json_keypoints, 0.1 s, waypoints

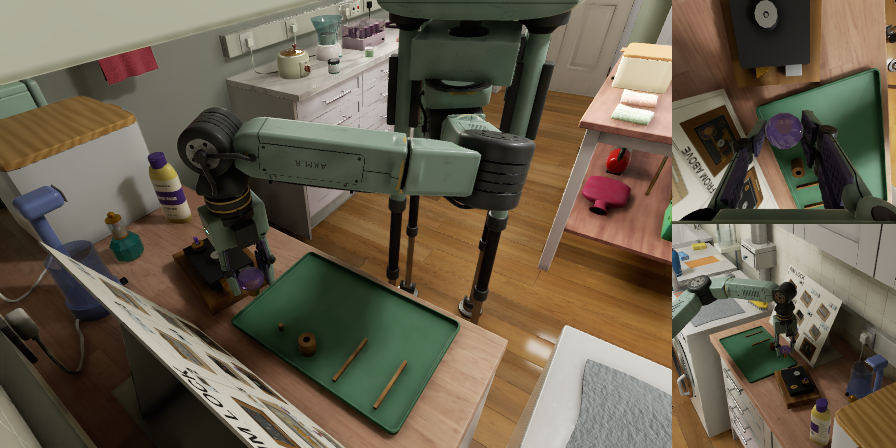R 692 -244 91, 0 0 -100, -83 55 0, 43. Base. Camera 1054 85 549, -72 -33 -61, -38 93 -6
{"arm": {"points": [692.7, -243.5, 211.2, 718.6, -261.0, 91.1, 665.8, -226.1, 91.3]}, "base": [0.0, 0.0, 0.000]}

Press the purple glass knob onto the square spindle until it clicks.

{"arm": {"points": [677.2, -294.7, 229.5, 698.5, -310.8, 109.4, 654.9, -278.6, 109.6]}, "base": [0.2, 0.6, 0.000]}
